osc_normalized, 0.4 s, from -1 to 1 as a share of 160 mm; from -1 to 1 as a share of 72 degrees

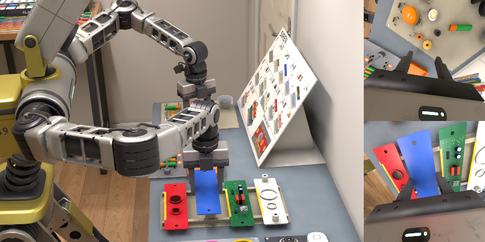R 434 -175 59, 0 0 -100, 100 -6 0, 57. L 455 238 50, 0 -1 -100, 94 35 0, 57. Base. Camera 306 -1413 912, 5 88 -47, 100 -8 -5

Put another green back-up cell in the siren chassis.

[0.000, 0.000, 0.000, 0.000, 0.000, 0.000, 0.08, 0.175, 0.487, 0.019, -0.001, -0.001, 0.138, -0.03, 0.000, 0.000, 0.000]
